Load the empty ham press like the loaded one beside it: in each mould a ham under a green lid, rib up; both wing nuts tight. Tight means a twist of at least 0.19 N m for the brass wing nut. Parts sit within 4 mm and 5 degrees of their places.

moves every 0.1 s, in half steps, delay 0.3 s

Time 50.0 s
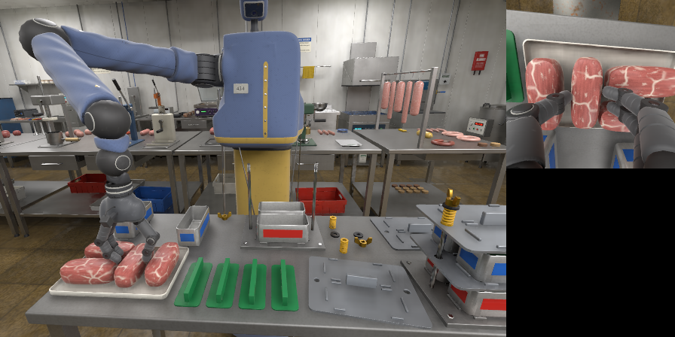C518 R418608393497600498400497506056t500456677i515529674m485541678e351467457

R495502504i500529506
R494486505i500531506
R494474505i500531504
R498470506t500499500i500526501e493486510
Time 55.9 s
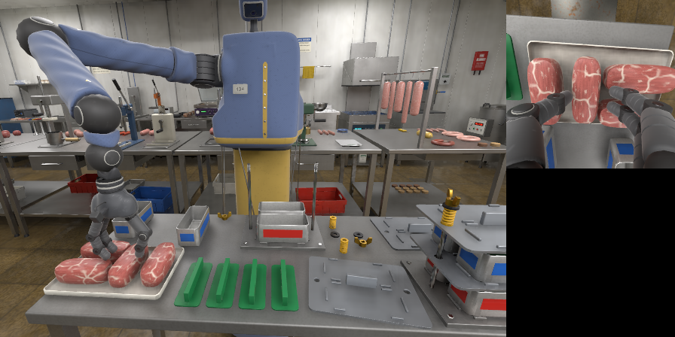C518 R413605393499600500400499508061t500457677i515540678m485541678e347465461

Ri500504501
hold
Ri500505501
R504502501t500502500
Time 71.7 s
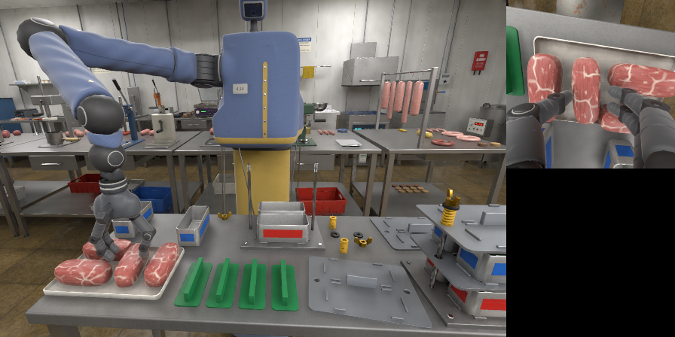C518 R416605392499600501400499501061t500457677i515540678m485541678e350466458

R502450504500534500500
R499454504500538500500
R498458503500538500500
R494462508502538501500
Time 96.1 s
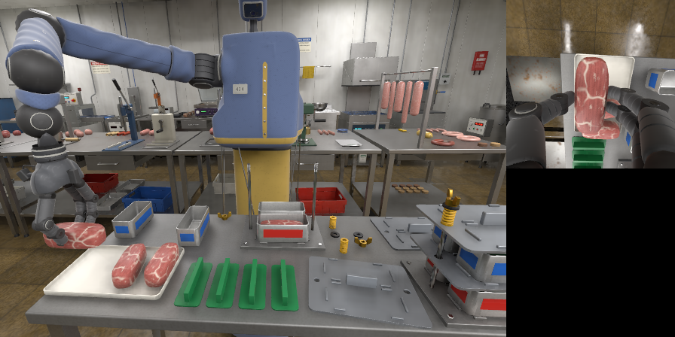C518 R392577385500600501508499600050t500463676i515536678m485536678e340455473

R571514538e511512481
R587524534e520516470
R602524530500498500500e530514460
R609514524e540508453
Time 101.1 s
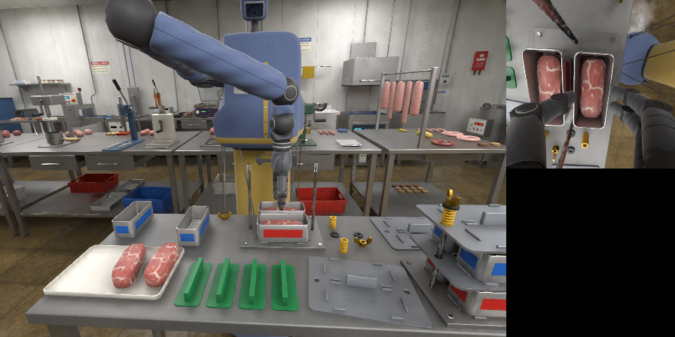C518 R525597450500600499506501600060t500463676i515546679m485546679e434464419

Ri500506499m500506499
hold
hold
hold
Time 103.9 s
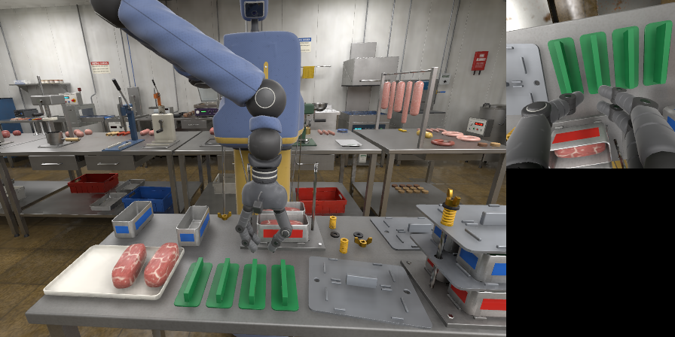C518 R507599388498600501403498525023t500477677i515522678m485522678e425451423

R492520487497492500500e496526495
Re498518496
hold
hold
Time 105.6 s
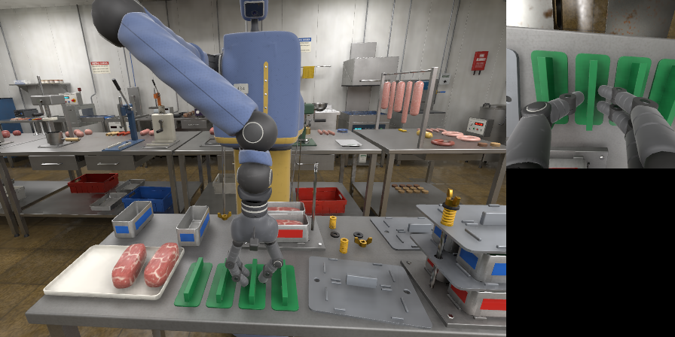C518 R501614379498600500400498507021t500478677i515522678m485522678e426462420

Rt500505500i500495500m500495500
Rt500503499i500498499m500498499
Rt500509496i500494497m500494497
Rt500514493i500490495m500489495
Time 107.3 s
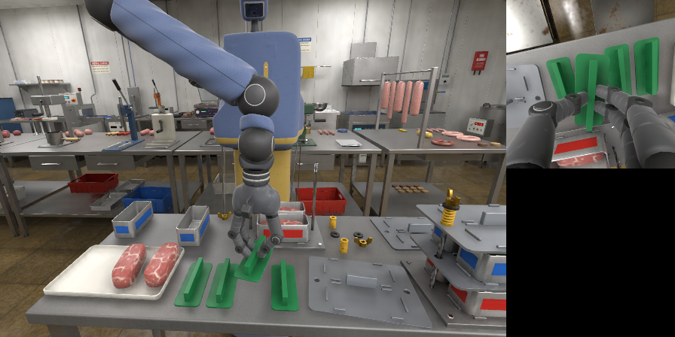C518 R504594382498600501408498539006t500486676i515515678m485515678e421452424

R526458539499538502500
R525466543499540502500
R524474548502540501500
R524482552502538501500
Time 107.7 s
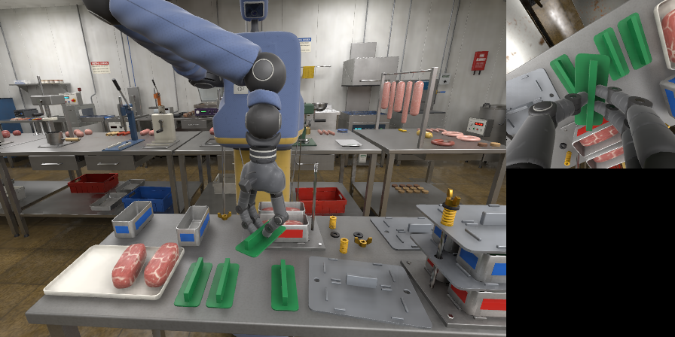C518 R507585388498600501421498561006t500486676i515515678m485515678e420449425

R522490554500538500500e497510498
R523496557500538500500e498514496
R522500558502538501500e501514496
R523502559502538501500
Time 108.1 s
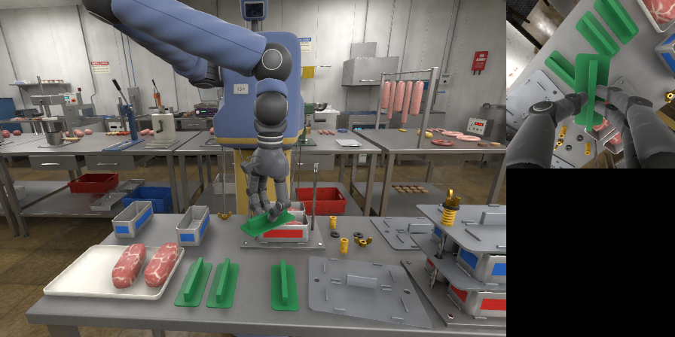C518 R512580398498600501441498581006t500486676i515515678m485515678e419449425

R522504561500540500500
R524510562500540500500
R526516562500538500500
R528528563502538501500
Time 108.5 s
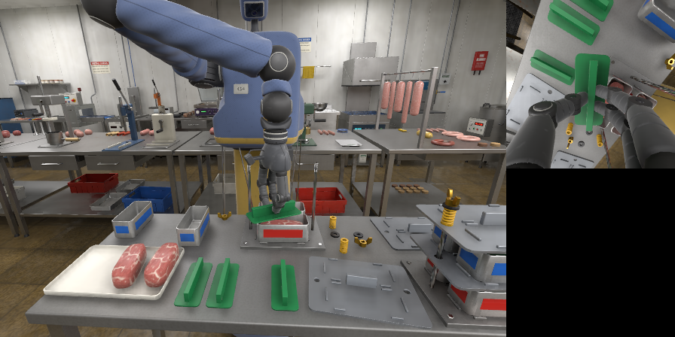C518 R516580410499600502467498594006t500486676i515515678m485515678e419451424

R528538560502536501500
R522544544500528500500e518544489
R513542527500518500500e509536492
R506526512
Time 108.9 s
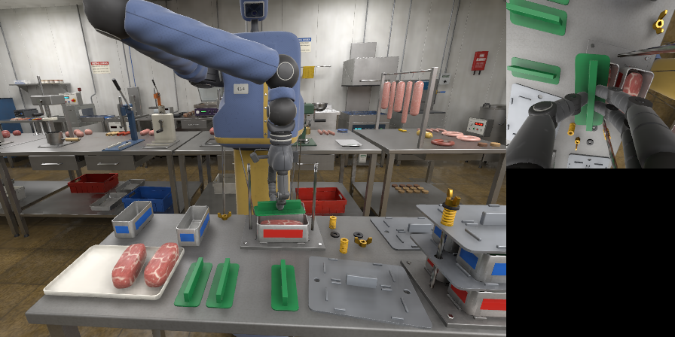C518 R521585423500600502495498600006t500486676i515515678m485515678e422458422

hold
R502498501500502500500
R502496501
hold
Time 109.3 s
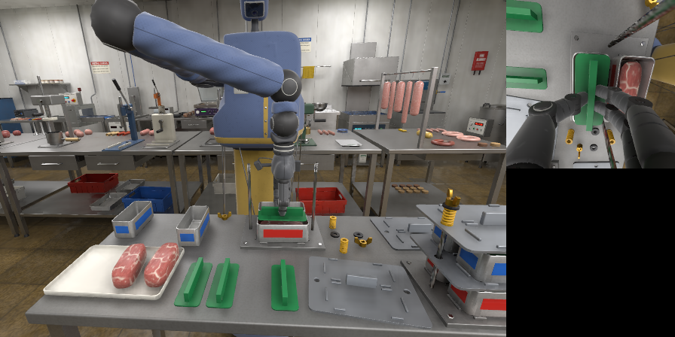C518 R524593428500600503506497600006t500486676i515515678m485515678e425465420

hold
R503502500501498498500
R501506498501496496500
R501510498501496496500
R502510501
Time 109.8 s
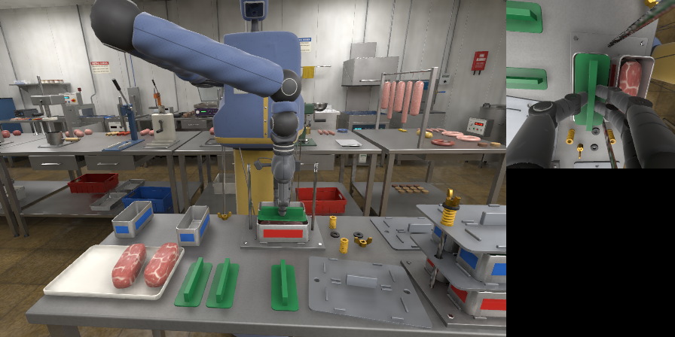C518 R524593428500600503507497600006t500486676i515515678m485515678e425465420

R503510502
R503510502
R502510501
R502508501
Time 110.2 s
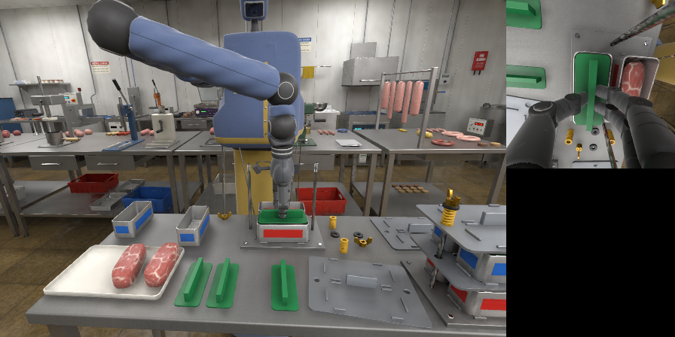C518 R523595427502600503505496600006t500486676i515515678m485515678e423467420

R502508501
R503508502
R503508502
R503508502
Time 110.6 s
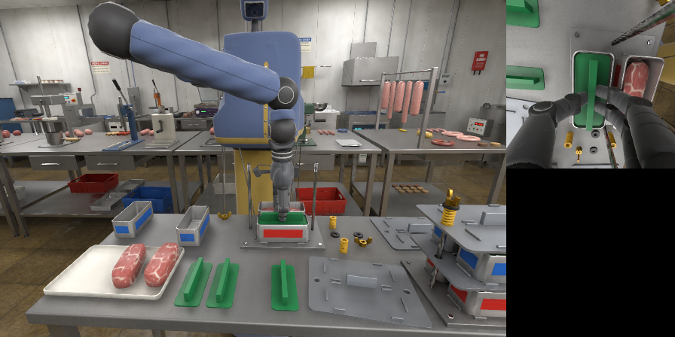C518 R524598427502600503505497600006t500486676i515515678m485515678e423470420

R502508501
R502498501
hold
hold
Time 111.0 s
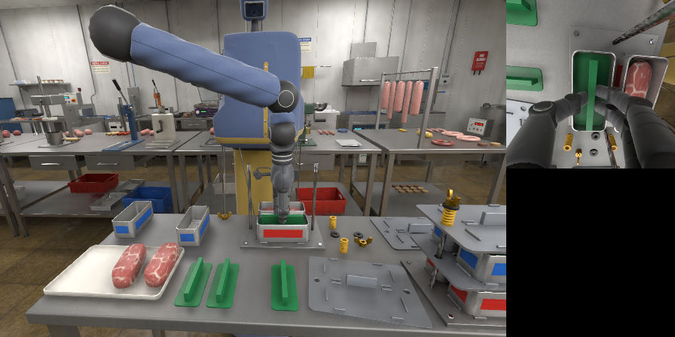C518 R524599427502600503505496600006t500486676i515515678m485515678e423471420

hold
hold
hold
R503496502t500509497i500493498m500492498
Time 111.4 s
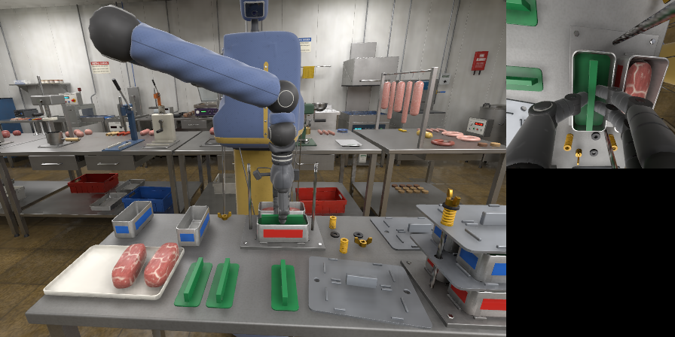C518 R524599427502600503505496600006t500486676i515515677m485515678e423471420

Rt500502500i500499500m500499500
R503494502t500499500i500501500m500501500
R502490501t500498499i500502499m500502499
R502482501t500497499i500503499m500503499
R500474503t500494500i500506500m500506500
R502472504t500494500m500504500
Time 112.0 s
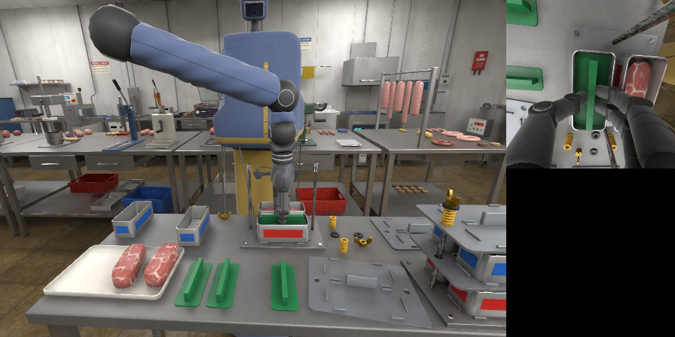C518 R524598427502600503505497600010t500484677i515517678m485517678e423470420

R503474502i500503500
R503484500t500498500i500501500m500501500
hold
hold
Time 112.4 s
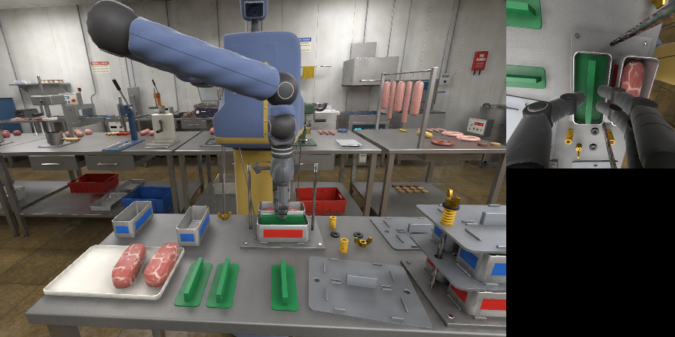C518 R524594427502600503504497600021t500478676i515522678m485521678e422468420

hold
R502476497500490500500
R501454488500480500500
R500454473500470500500
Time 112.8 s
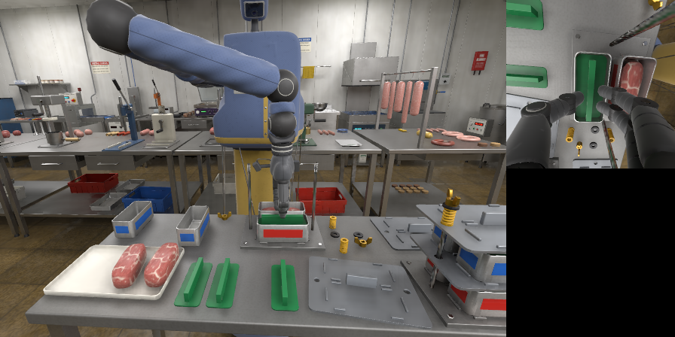C518 R523593427502600503504497600022t500477676i515522678m485522678e422467421

R501470458499464502500
R500486453499462502500e508474503
R498496452500464500500e510480503
R498504456500464500500
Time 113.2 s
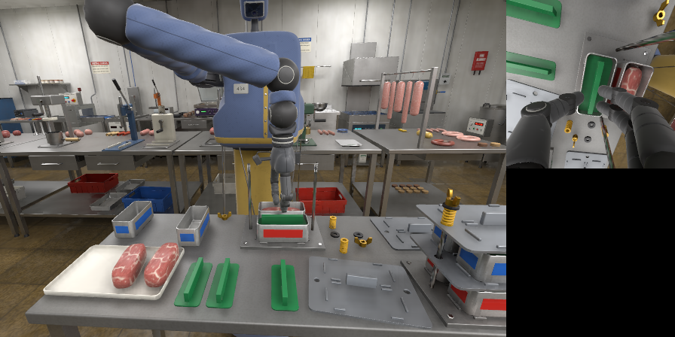C518 R523585421502600503484497599022t500477676i515522678m485522678e422460422

R498510459500462500500
R500514463499462502500
R500516463497462500500
R499516464498462499500
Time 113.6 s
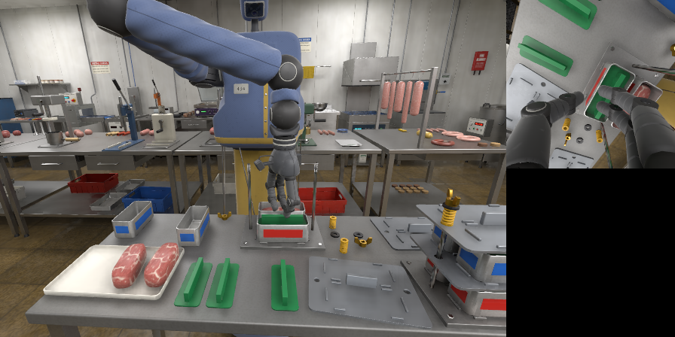C518 R522586411500600504458496591022t500477676i515522678m485522678e424456422

R499514464498462499500
R499516464499464502500
R501516466499464502500
R502516464498462499500
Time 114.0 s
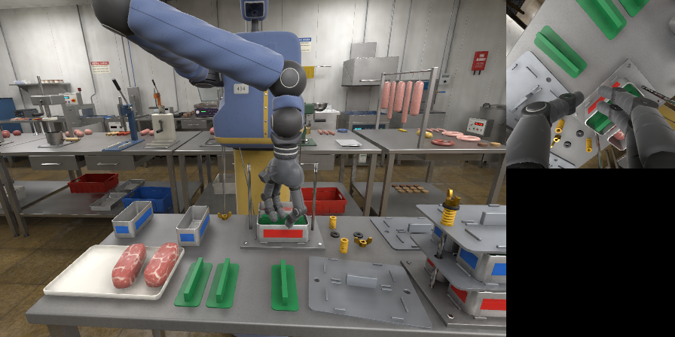C518 R522590403499600503434497575022t500477676i515522678m485522678e427456422

R500516463498462499500
R499516462498462499500e521496498
R499516462497464500500
R499518462497464500500
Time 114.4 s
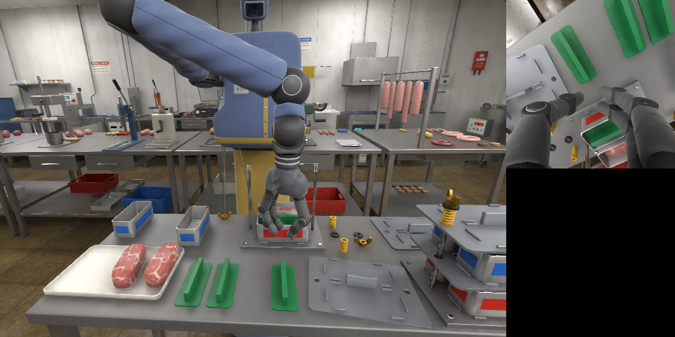C518 R522593396498600503418497557022t500477676i515522678m485522678e431456421

R500522460498462499500
R499526457500462500500
R499530457498464499500
R498534466498470499500
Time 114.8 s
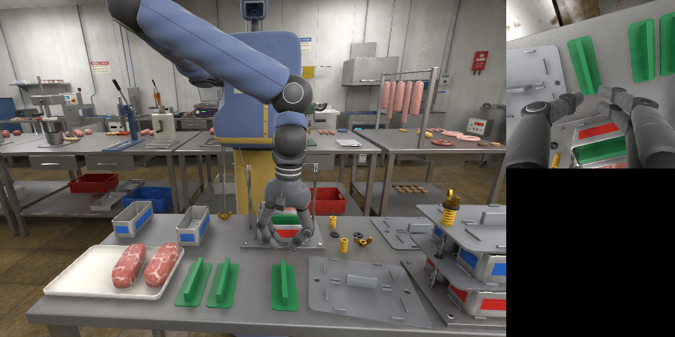C518 R521598386498600501404497529022t500477676i515522678m485522678e436455421

R499534477498478499500
R501520488
R502506497
hold
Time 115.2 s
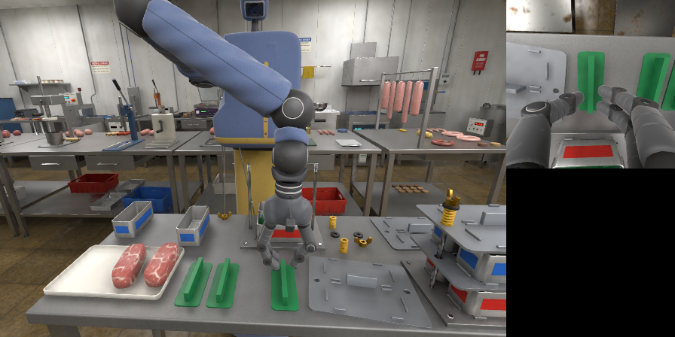C518 R520606378498600501400498507022t500477676i515522678m485522678e441459420

hold
R503514502499500502500
R503532502
R502538504
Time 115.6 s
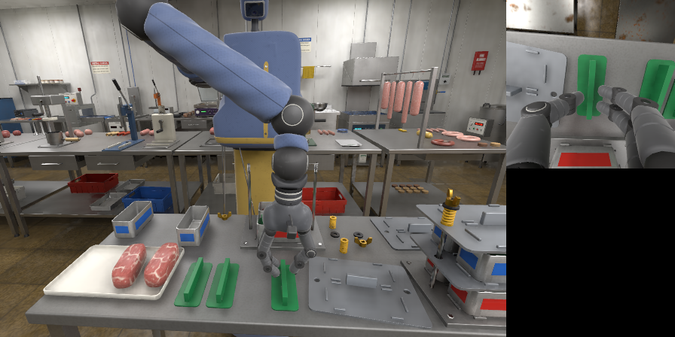C518 R520607378498600500400498506022t500477676i515522678m485522678e441459420

R500530500
R500516500
hold
hold
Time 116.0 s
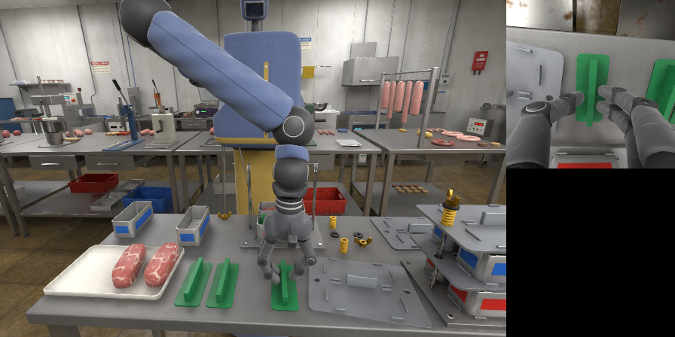C518 R520613378497600500400497506022t500477676i515522678m485522678e442463419

hold
hold
Rt500504500i500496500m500496500
hold
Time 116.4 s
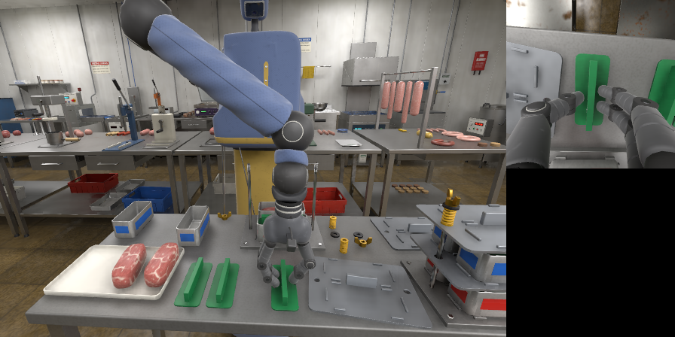C518 R520614378497600500400497506022t500477676i515522678m485522678e443465418

Rt500504500m500496500
Rt500504500i500496500m500496500
Rt500504500i500496500m500496500
Rt500504500i500496500m500496500
Rt500499500i500496500m500495500
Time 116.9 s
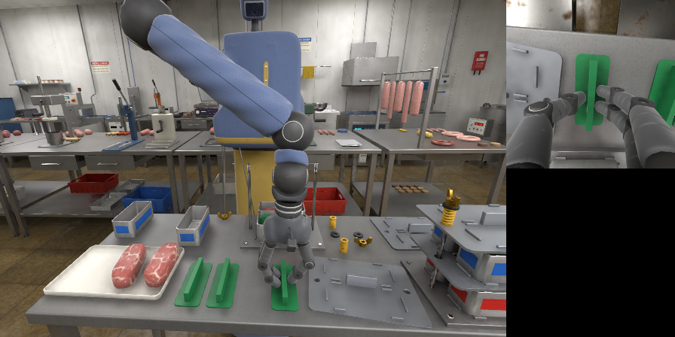C518 R520615378497600500400497506015t500481676i515519678m485518678e443465418

Rt500503499i500499499m500498499
Rt500509496i500495497m500495497
Rt500516493i500492496m500492496
Ri500490496m500490496
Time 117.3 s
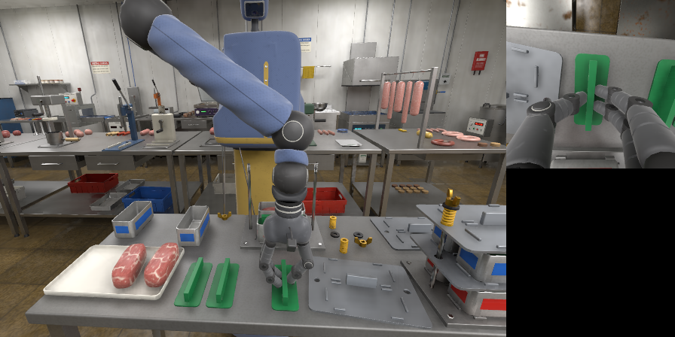C518 R520614378497600500400497506009t500482677i515515678m485514678e443465418

hold
hold
R506472505500506500500
R512442507500514500500
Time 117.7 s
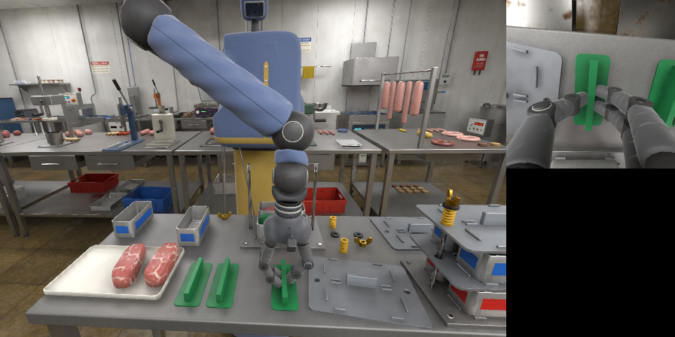C518 R520615378497600500400497506007t500485676i515515677m485514677e443465418

R522418511499522502500
R532406514499530502500e506454509
R540404517500534500500e511458508
R543406519502538501500e514462508
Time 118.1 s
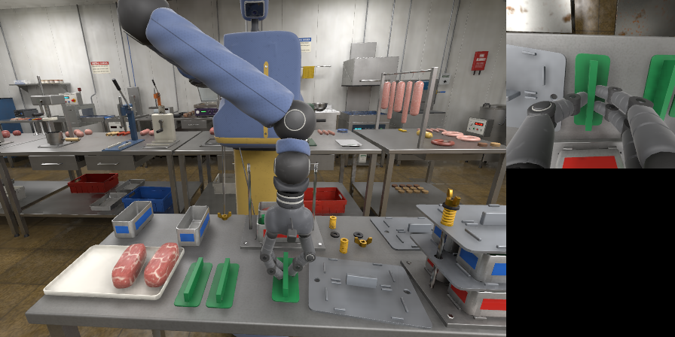C518 R522607379498600500401498513007t500485676i515515677m485514677e442462419

R543414522502538501500e515472506
R545420523500538500500e515474506
R539428531500538500500
R533432539502538501500
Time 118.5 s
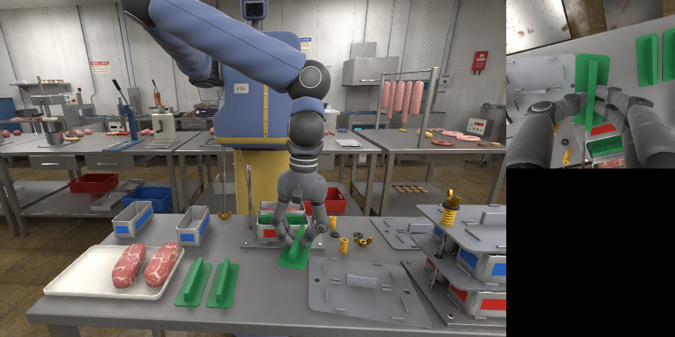C518 R529587382497600500408497538007t500485676i515515677m485514677e443452421

R520446554502538501500
R506466566500536500500
R485490571500536500500
R474510573502538501500
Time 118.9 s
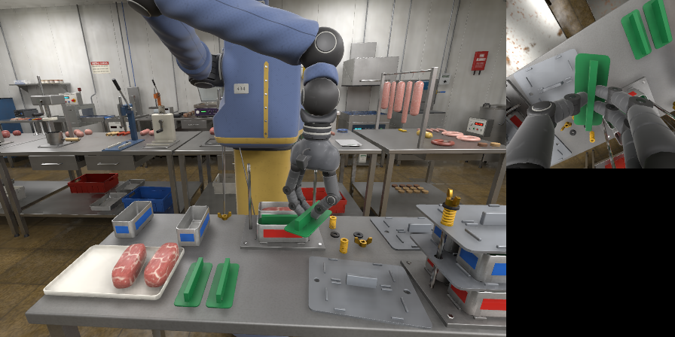C518 R537573389498600501422497562007t500485676i515515677m485514677e444446423

R468524571502538501500
R467530568502538501500e455530497
R469530569502538501500e458532496
R471530576502538501500e461536496
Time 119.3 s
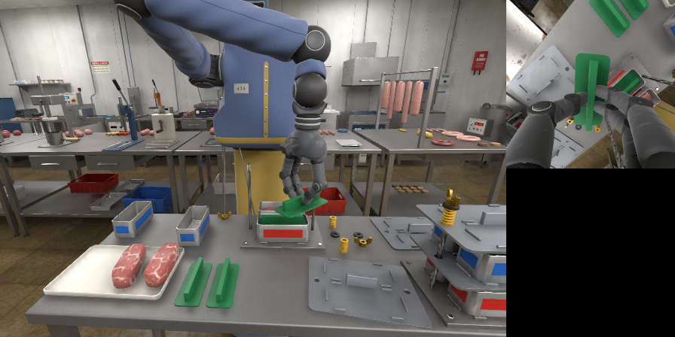C518 R532573406498600501445498583007t500485676i515515677m485514677e434448423

R479528579500538500500e468534496
R484530585500538500500e487510500
R492526591502538501500e506490502
R499524596502536501500e510506497
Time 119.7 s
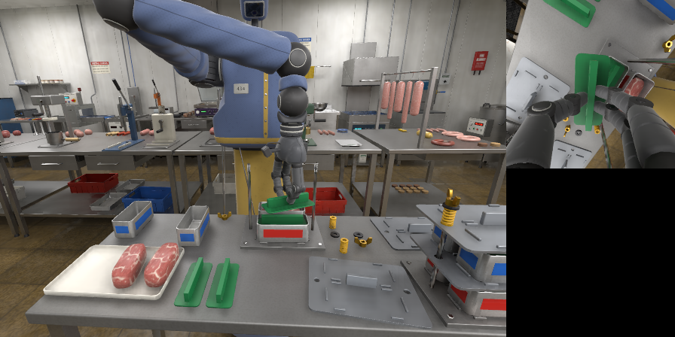C518 R526580421499600502470498595007t500485676i515515677m485514677e426455422

R506530599502534501500e514530491
R507534592502530501500e518540489
R506536566500520500500e517538490
R503532540500510500500
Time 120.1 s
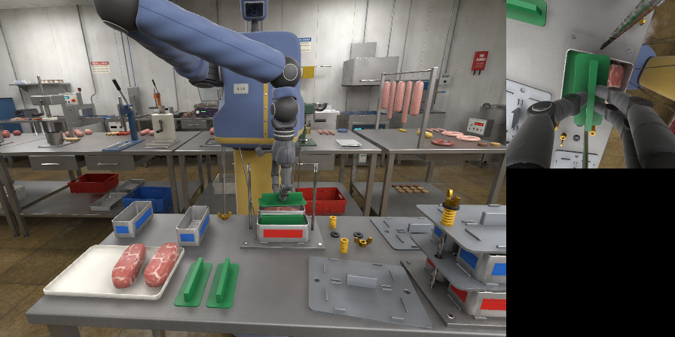C518 R524585438500600502494498600007t500485676i515515677m485514677e427454422

R503520517
R502506507502502501500
hold
hold
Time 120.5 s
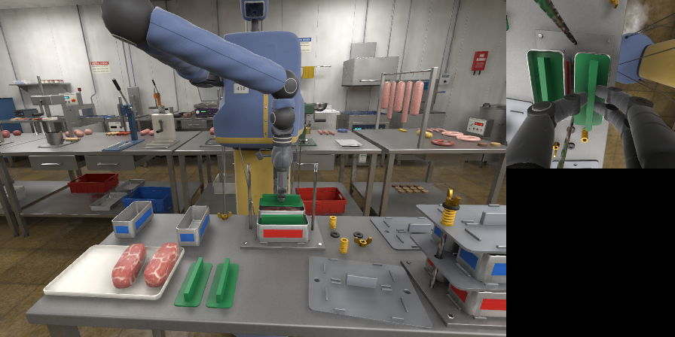C518 R525592450500600502507498600007t500485676i515515677m485514677e432461420

R503498502501498498500
R503502500504498498500
R501506496507496498500
R502508497
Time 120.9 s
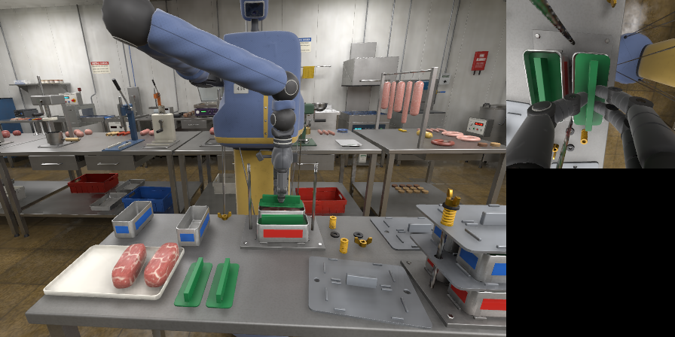C518 R525593451500600503507497600007t500485676i515515677m485514677e432462420

R503508500
R503510502501500498500
R503510502
R502510501500500500500
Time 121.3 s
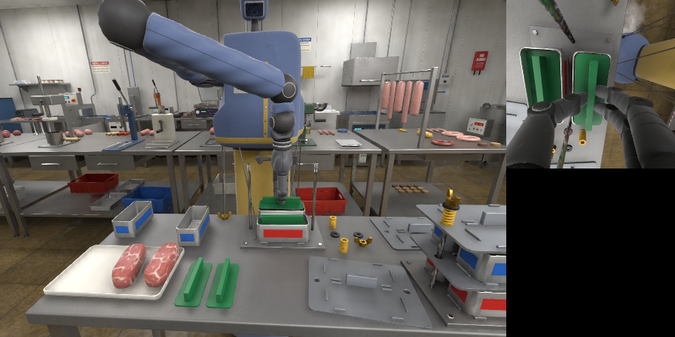C518 R525595450501600506505494600007t500485676i515515677m485514677e430465420

R502510501
R502510504
R502508504
R503506502
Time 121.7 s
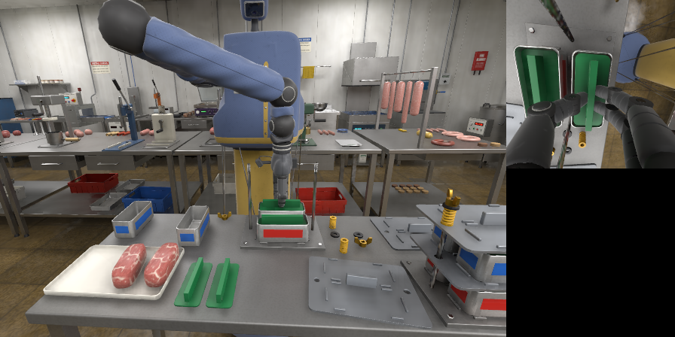C518 R525597450502600507505493600007t500485676i515515677m485514677e429467419

R502506501
R502508501
R502498501
Rt500512495m500489495
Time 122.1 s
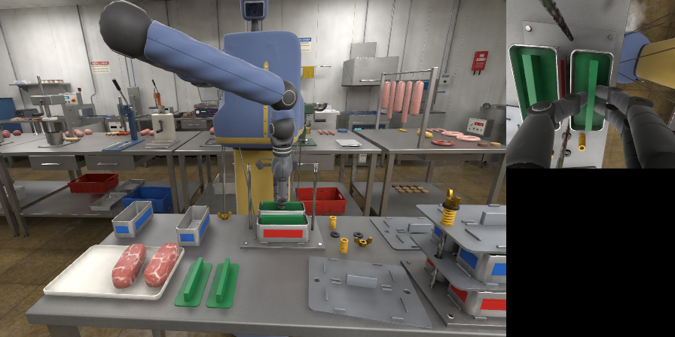C518 R525599450502600507505493600007t500485675i515515677m485514677e430469419

hold
hold
hold
hold
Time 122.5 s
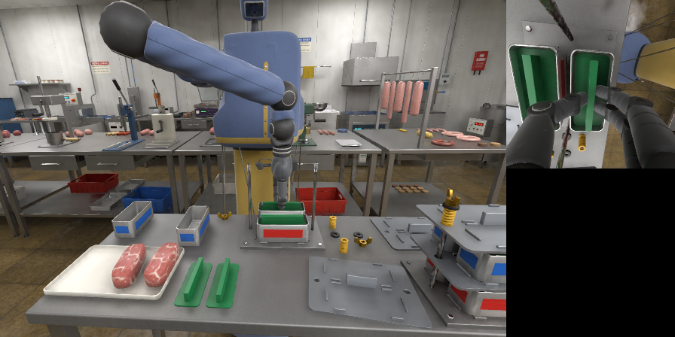C518 R525599450502600507505493600007t500486675i515515677m485514677e430469419

Rt500509496i500492497m500492497
R500496503t500503499i500497499m500497499
R502494501t500499500i500501500m500501500
R502490501t500498500i500502500m500502500
R503482502t500497500i500503500m500503500
R503474502t500497500i500504500m500504500
R503472502t500497500
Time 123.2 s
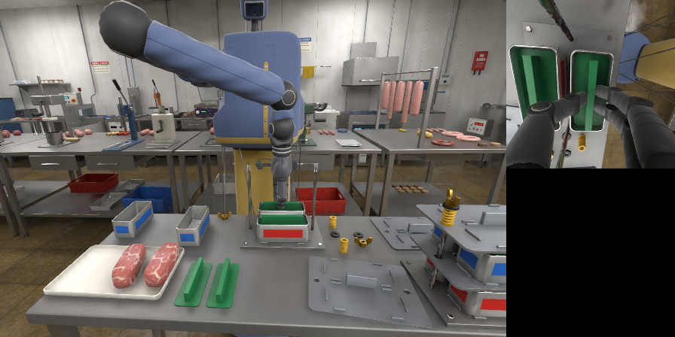C518 R525599450502600507505493600009t500484676i515516677m485515677e430469419

R503474502t500497500m500503500
Rt500497500i500502500
R502494501i500502501m500502501
Rt500498501
